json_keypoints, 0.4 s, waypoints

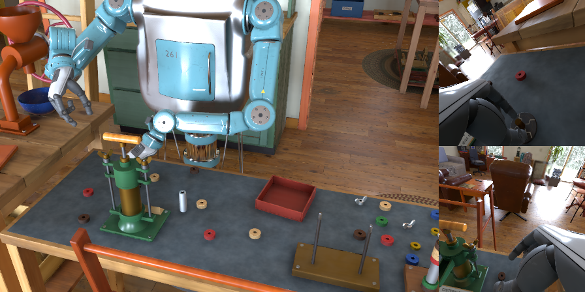R 468 -171 283, -1 52 -85, 97 -21 -13, 27, tips 15 18 124, 15 76 126, 7 43 74. L 375 -92 29, -9 -15 -98, -86 51 0, 13, tips 15 -27 125, 15 -66 125, 6 -44 74. Base. Camera 1319 493 788, -82 -26 -51, -30 95 0
{"right": {"points": [468.3, -233.8, 385.7, 444.9, -166.4, 286.4, 490.3, -176.0, 280.2], "thumb": [15.1, 17.7, 124.4], "index": [15.2, 76.1, 125.8], "middle": [6.6, 43.2, 73.6]}, "left": {"points": [385.7, -74.8, 147.4, 360.7, -84.1, 29.3, 388.7, -100.7, 29.2], "thumb": [14.9, -27.4, 124.6], "index": [15.3, -66.3, 125.5], "middle": [6.3, -43.6, 74.0]}, "base": [0.0, 0.0, 0.000]}

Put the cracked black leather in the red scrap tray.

{"right": {"points": [468.2, -233.8, 385.8, 444.9, -166.4, 286.5, 490.4, -176.0, 280.3], "thumb": [14.9, 17.6, 124.4], "index": [15.3, 76.1, 125.8], "middle": [6.6, 43.3, 72.9]}, "left": {"points": [385.7, -74.5, 140.9, 361.3, -84.3, 22.7, 388.3, -100.3, 22.7], "thumb": [14.8, -30.4, 124.6], "index": [15.1, -64.0, 125.5], "middle": [6.2, -44.1, 74.3]}, "base": [0.1, 0.0, 0.000]}
